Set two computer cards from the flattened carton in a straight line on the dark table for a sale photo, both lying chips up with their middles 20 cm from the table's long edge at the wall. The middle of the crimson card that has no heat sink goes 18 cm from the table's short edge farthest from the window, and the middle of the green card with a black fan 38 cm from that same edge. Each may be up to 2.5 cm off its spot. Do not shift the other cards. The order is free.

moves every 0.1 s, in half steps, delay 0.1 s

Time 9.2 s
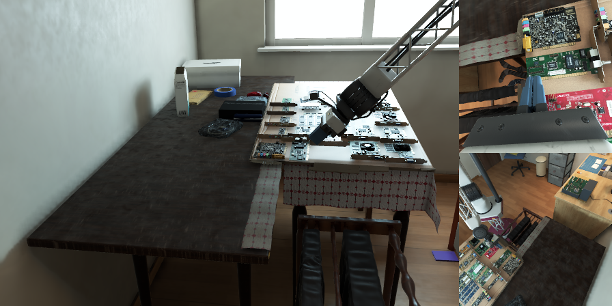C523 R566632572433573513519500598000e689485501

R429494467
R420494462
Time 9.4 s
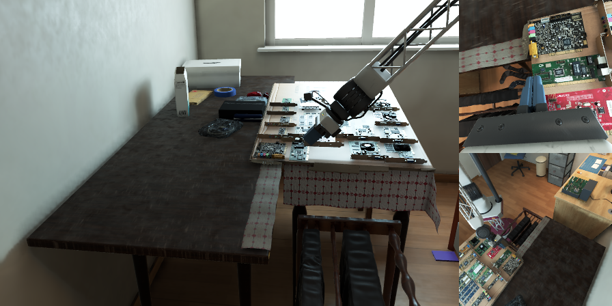C523 R559631569433573513518500598000e686484501

R412494457
R404494455
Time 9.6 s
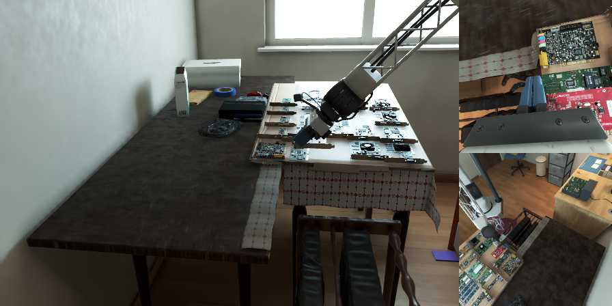C523 R552631566433573513519500598000e682484502

R402496454
R403500453
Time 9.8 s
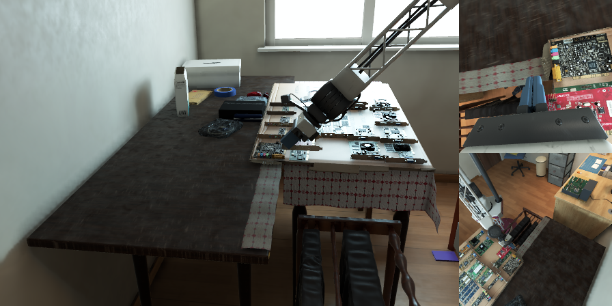C523 R542630561433573513519500598000e675485503

R403500453
R403502453
